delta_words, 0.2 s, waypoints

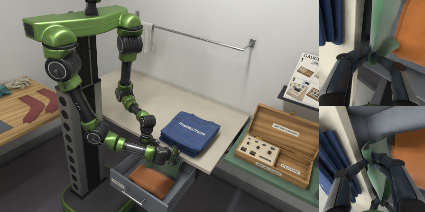R 182 1051 1060, 29 87 40, -58 49 -65, 3, tips 0 -14 145, 12 6 146, -12 6 145. L 34 1051 1162, 28 87 41, -41 49 -77, 0, tips 0 6 142, 12 -11 146, -12 -11 147. Base. Camera 1854, 4 53 84, 100 -8 0

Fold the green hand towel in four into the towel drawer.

R left 20 down 20 near 30 tipaway 0 close 3t500516493i500487494m500488495 L left 20 down 20 near 30 tipaway 0 open 1t500488494i500514494m500515493 B500500500
